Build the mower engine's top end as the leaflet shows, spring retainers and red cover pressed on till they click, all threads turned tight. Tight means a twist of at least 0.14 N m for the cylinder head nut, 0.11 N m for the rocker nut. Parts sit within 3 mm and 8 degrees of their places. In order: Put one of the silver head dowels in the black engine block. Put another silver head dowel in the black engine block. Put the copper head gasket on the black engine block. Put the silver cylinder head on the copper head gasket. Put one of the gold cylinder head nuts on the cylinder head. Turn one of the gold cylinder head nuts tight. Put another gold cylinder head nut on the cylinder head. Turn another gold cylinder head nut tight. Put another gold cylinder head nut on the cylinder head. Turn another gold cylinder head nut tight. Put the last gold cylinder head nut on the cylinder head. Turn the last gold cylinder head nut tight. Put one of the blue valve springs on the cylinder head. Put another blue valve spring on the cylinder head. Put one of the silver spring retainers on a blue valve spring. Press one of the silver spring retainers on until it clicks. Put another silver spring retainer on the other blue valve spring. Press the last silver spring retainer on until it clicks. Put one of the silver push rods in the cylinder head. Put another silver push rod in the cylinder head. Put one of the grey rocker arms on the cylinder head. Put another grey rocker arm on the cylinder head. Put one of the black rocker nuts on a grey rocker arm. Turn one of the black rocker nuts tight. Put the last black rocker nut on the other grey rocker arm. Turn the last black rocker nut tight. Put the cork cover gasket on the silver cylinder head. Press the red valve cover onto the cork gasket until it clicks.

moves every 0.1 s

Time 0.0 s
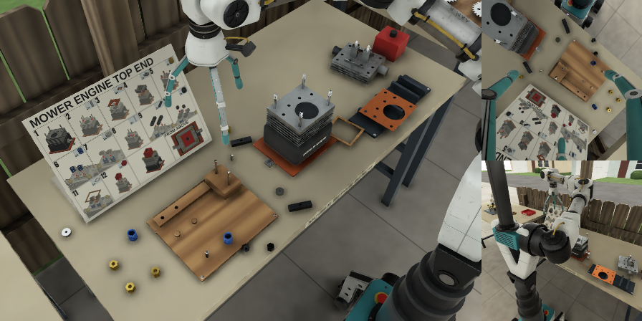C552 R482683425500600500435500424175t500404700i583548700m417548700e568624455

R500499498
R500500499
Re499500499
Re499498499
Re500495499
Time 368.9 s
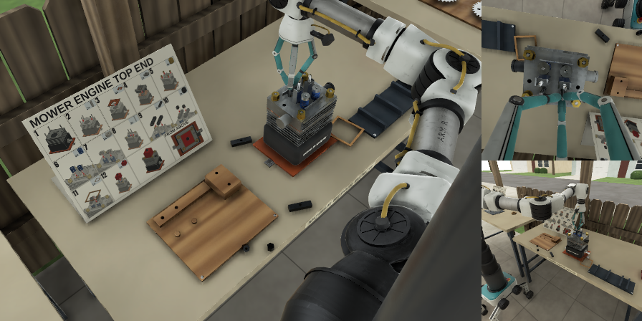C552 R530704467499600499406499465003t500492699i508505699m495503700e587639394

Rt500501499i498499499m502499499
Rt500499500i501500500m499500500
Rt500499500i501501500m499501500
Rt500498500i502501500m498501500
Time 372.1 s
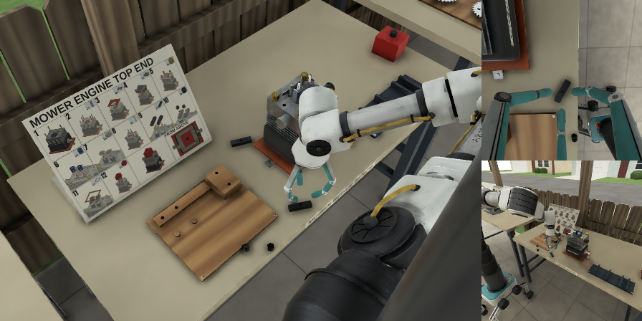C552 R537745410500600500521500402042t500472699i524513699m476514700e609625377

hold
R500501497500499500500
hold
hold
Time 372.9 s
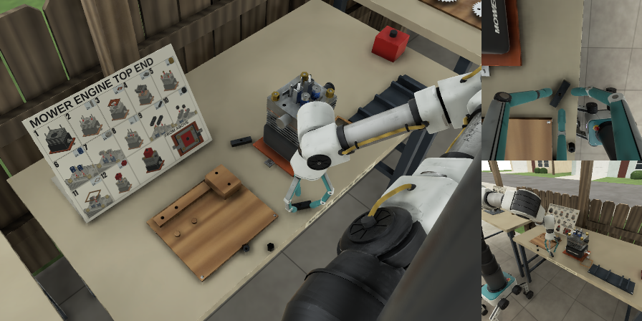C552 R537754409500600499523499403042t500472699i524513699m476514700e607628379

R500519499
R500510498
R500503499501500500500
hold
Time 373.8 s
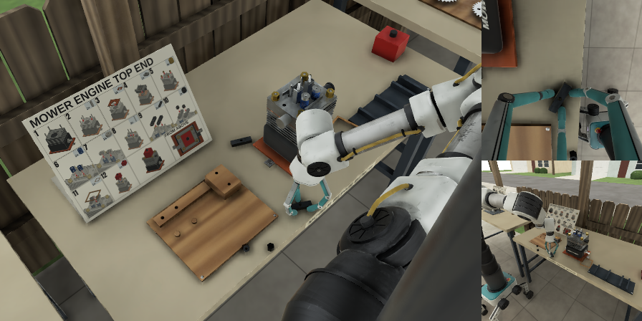C552 R537758409500600500523500403028t500480699i518510699m483510700e606631381

Rt500504499i494497498m506496498
Rt500507497i490494496m510494496
R500497498t500509497i488493496m512493496
R500488498t500509497i492494497m508494497
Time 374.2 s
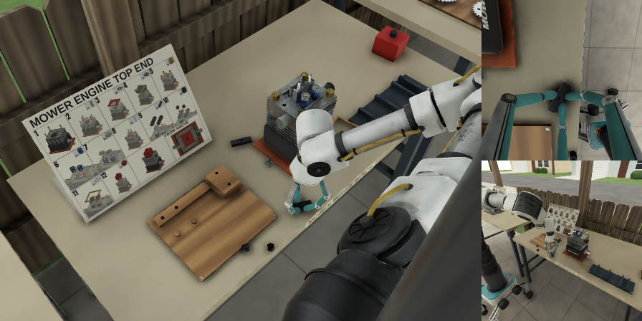C552 R537758409500600500523500403015t500483698i510508697m491508698e606631381

R500479498t500510497i496494498m504494498
R500479499i499494499m501493499
Ri499493499
hold
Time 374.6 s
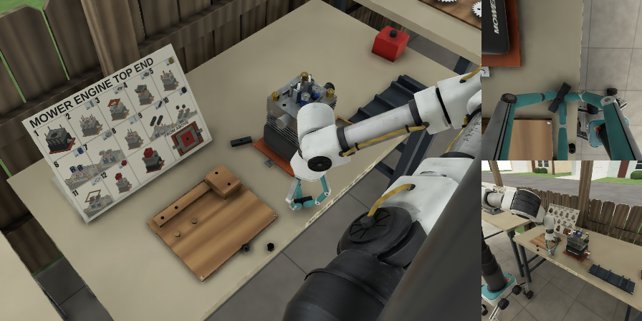C552 R537753409500600500523500403014t500483698i509507697m492507698e607628379

hold
Rt500509498i500493499m501492499
R500498498
R500496499500501500500
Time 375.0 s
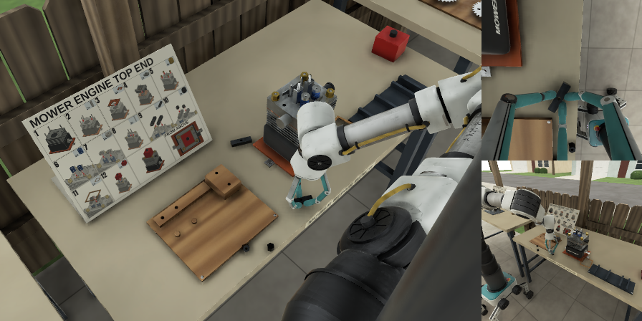C552 R537752409500600500523500403014t500482699i509506697m492506698e607628379

R500485506500504500500t500510497i500493499m499493499
R501470514500508500500
R502452524500513500500e509491490
R503439530500516500500
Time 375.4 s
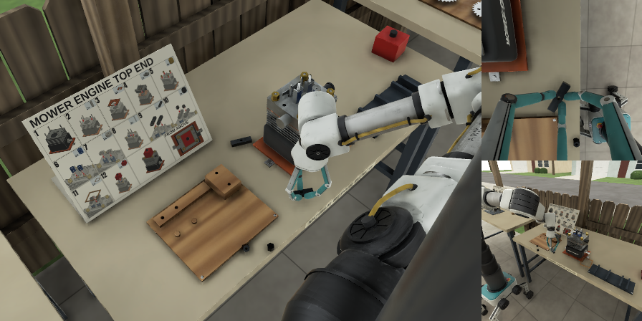C552 R537746412500600500517500401014t500482699i509506697m491506698e609626378

R503430535501519500500
R503427537500520500500
R503427539500522500500
R503429542500523500500
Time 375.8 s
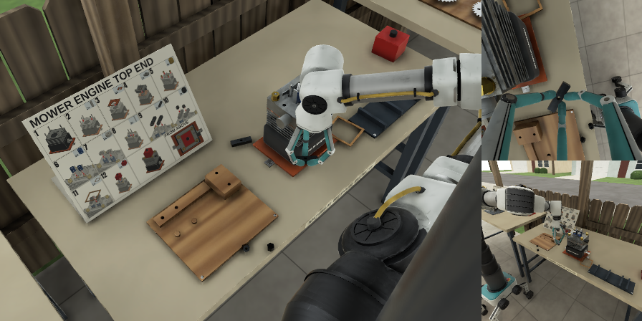C552 R538724424500600501496501400014t500482699i509506697m491506698e611623375

R503431546500525500500
R504434550500527500500t500511497i501493500m499493499
R504438554500529500500
R505443558500531500500
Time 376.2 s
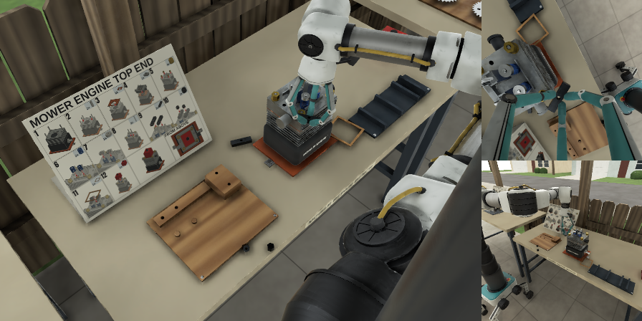C552 R539704440500600501468501405014t500482699i509506698m491506698e608626378

R506455564501534500500
R506469567501536500500
R505487559501532500500
R504499546501526500500
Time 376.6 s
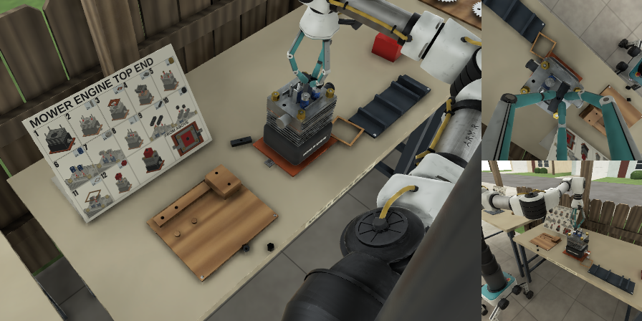C552 R541693460499600501436500423014t500481699i509506698m491506698e598633387

R503504528501516499500e480510514
hold
hold
R500499500501501500500
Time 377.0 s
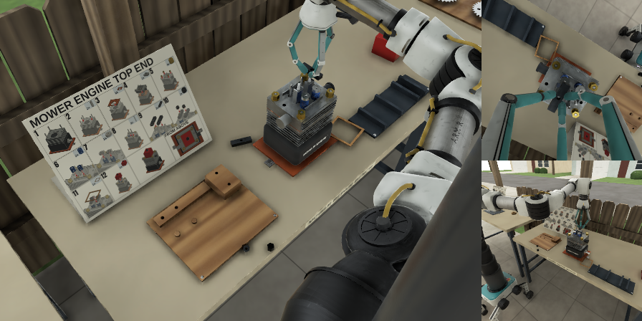C552 R541694468500600501426501433014t500481699i509506698m491506698e593635391

hold
hold
R500499498
R499500498501501500500
hold
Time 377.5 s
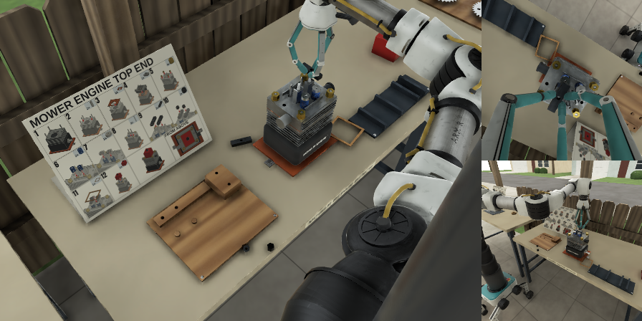C552 R541695468500600501426501433014t500481699i509506698m491506698e593635390

R500500498
R500501498
R500503497
hold
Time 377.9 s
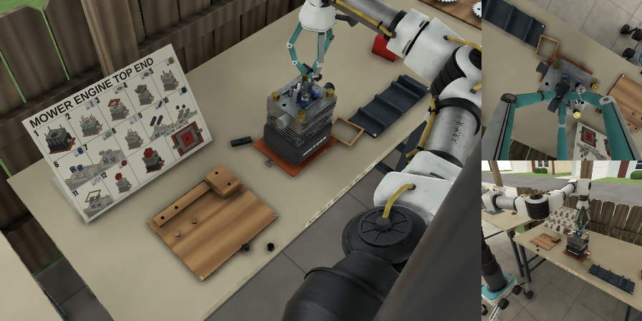C552 R541695468500600502425501433014t500481699i509506698m491506698e593635390

R500501498
hold
hold
hold
R500506498
